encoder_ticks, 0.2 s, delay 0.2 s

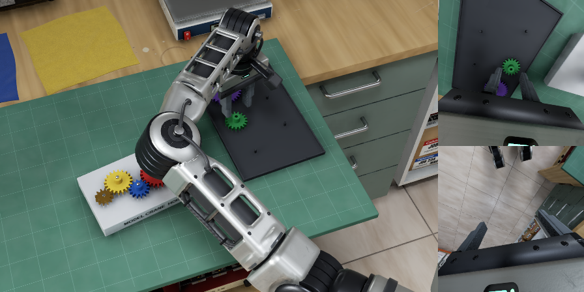R joints 152 11 -123 71 -30 100 -133, 398 -65 279, 0 0 -100, 0 100 0, 110. L joints -16 113 11 82 -67 87 -119, 389 527 61, 0 0 -100, -90 44 0, 39. Torso joints 229. Base. Camera -393 126 1088, 52 30 -80, 49 -87 0
3777,2174,648,2861,1712,3181,532,110,1869,3336,2168,2985,1285,3036,696,39,229,0,0,2048

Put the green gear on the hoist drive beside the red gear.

3777,2174,648,2861,1712,3181,532,110,1846,3317,2158,3001,1270,2998,703,30,229,0,0,2048
